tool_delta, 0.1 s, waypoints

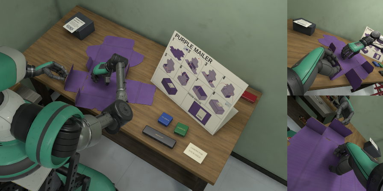R -216 1286 915, 0 100 0, -94 0 34, 42, tips 16 20 125, 21 78 126, 4 76 125, -13 76 122, -28 78 110. L -397 1227 905, 81 46 -36, -41 2 -91, 13, tips 15 -35 124, 23 -66 127, 4 -59 125, -12 -60 121, -28 -62 109. Base. Camera 2103, 0 84 54, 100 0 0

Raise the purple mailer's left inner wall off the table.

R502499508500501500503t501499500i500500500m500502501r500499500l500500500 L498507475498498499491t500500500i497519494m500500500r500499500l500499500 B500501500
